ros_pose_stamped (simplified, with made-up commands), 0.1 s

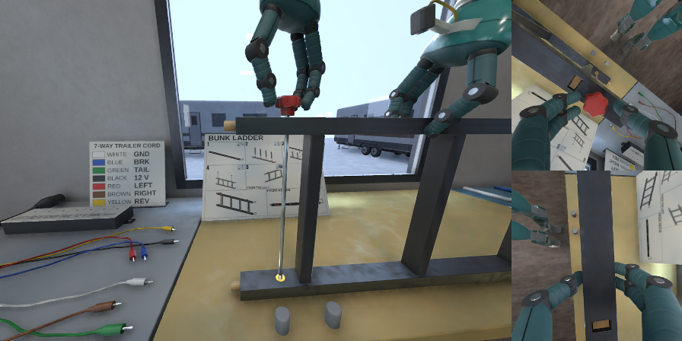R 476 -253 300, 10 26 -96, 99 8 12, 36, tips 0 -25 145, 12 28 146, -12 27 146. L 462 -44 337, 1 0 -100, -63 78 -1, 46, tips 0 32 145, 12 -31 147, -12 -31 147. Base. Head 0 14. Camera 202 0 294, 97 0 -24, 0 -100 0
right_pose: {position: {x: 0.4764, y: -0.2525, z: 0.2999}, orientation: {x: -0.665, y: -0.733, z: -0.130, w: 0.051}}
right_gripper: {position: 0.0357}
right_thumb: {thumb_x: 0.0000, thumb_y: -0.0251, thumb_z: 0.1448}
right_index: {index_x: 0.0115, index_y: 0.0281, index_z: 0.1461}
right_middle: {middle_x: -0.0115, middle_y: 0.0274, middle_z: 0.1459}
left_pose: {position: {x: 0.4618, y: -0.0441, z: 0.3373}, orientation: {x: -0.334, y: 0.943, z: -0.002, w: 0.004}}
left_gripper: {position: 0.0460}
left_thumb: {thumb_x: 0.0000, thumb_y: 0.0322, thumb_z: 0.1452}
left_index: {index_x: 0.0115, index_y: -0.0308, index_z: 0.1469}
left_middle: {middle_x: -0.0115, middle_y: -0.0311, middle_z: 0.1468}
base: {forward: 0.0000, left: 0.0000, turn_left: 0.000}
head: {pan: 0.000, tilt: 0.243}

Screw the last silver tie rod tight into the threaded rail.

right_pose: {position: {x: 0.4759, y: -0.2526, z: 0.3019}, orientation: {x: -0.665, y: -0.734, z: -0.131, w: 0.050}}
right_gripper: {position: 0.0210}
right_thumb: {thumb_x: 0.0000, thumb_y: 0.0070, thumb_z: 0.1293}
right_index: {index_x: 0.0115, index_y: 0.0013, index_z: 0.1363}
right_middle: {middle_x: -0.0115, middle_y: 0.0007, middle_z: 0.1361}
left_pose: {position: {x: 0.4608, y: -0.0451, z: 0.3384}, orientation: {x: -0.548, y: 0.836, z: -0.005, w: 0.003}}
left_gripper: {position: 0.0462}
left_thumb: {thumb_x: 0.0000, thumb_y: 0.0320, thumb_z: 0.1452}
left_index: {index_x: 0.0115, index_y: -0.0316, index_z: 0.1469}
left_middle: {middle_x: -0.0115, middle_y: -0.0308, middle_z: 0.1468}
head: {pan: -0.002, tilt: 0.246}
